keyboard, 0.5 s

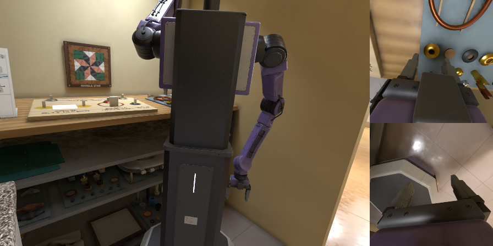R 335 660 920, 0 100 0, 99 0 -10, 94. L -84 150 1253, 0 100 0, 77 0 63, 64. Base. Camera 1082, 2 27 96, 100 -7 0

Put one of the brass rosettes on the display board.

L> a1 f42 w1
